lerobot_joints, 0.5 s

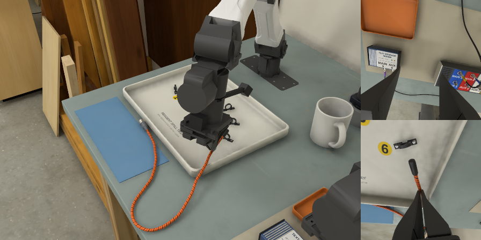R joints 31 32 79 57 91 6, 415 -80 887, 18 10 -98, -43 90 1, 4. L joints 0 25 74 82 89 1, 398 293 965, 0 -2 -100, 0 100 -2, 75. Camera 782 423 1472, -38 -67 -63, -86 51 -3
{"right_j1.pos": 31.4, "right_j2.pos": 32.3, "right_j3.pos": 79.1, "right_j4.pos": 56.9, "right_j5.pos": 90.6, "right_j6.pos": 6.2, "right_grip.pos": 6, "left_j1.pos": 0.4, "left_j2.pos": 24.6, "left_j3.pos": 73.6, "left_j4.pos": 81.5, "left_j5.pos": 88.7, "left_j6.pos": 0.6, "left_grip.pos": 100}

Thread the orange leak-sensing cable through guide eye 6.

{"right_j1.pos": 31.4, "right_j2.pos": 25.4, "right_j3.pos": 94.6, "right_j4.pos": 42.0, "right_j5.pos": 91.2, "right_j6.pos": 3.1, "right_grip.pos": 0, "left_j1.pos": 0.4, "left_j2.pos": 24.6, "left_j3.pos": 73.6, "left_j4.pos": 81.5, "left_j5.pos": 88.7, "left_j6.pos": 0.6, "left_grip.pos": 100}
